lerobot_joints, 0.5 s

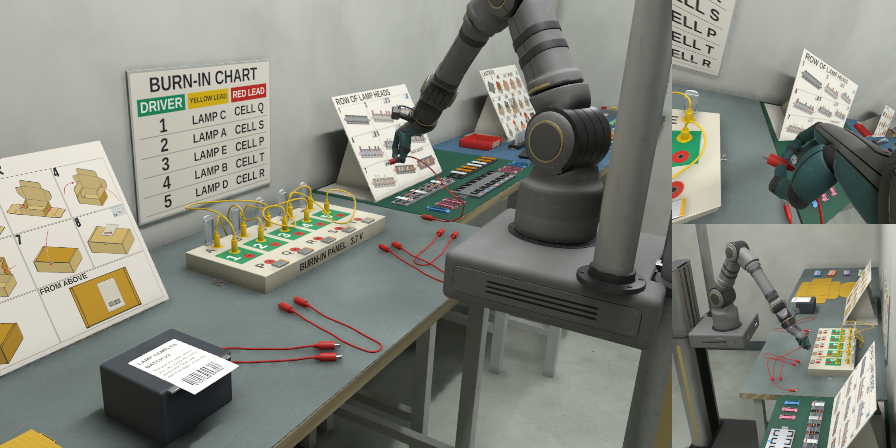R joints 23 24 -11 112 44 6 -22, 490 -253 155, 18 12 -98, 67 -74 3, 1, tips 15 32 90, 15 52 91, 5 38 52. Torso joints 584. Base. Camera -182 1059 499, 51 -80 -32, -84 -54 2
{"j1.pos": 23.2, "j2.pos": 24.1, "j3.pos": -11.2, "j4.pos": 111.8, "j5.pos": 43.7, "j6.pos": 5.8, "j7.pos": -22.0, "grip.pos": 1, "thumb_x.pos": 14.6, "thumb_y.pos": 31.6, "thumb_z.pos": 90.1, "index_x.pos": 15.2, "index_y.pos": 51.5, "index_z.pos": 91.2, "middle_x.pos": 5.0, "middle_y.pos": 38.2, "middle_z.pos": 52.5, "t1.pos": 583.7, "forward.pos": 0.0, "left.pos": 0.0, "turn_left.pos": 0.0}

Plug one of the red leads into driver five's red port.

{"j1.pos": 3.7, "j2.pos": 28.8, "j3.pos": -26.3, "j4.pos": 105.9, "j5.pos": 28.9, "j6.pos": 11.1, "j7.pos": -21.1, "grip.pos": 0, "thumb_x.pos": 16.4, "thumb_y.pos": 43.1, "thumb_z.pos": 83.5, "index_x.pos": 17.1, "index_y.pos": 40.0, "index_z.pos": 85.2, "middle_x.pos": 5.0, "middle_y.pos": 38.2, "middle_z.pos": 52.4, "t1.pos": 583.8, "forward.pos": 0.1, "left.pos": 0.3, "turn_left.pos": 0.0}
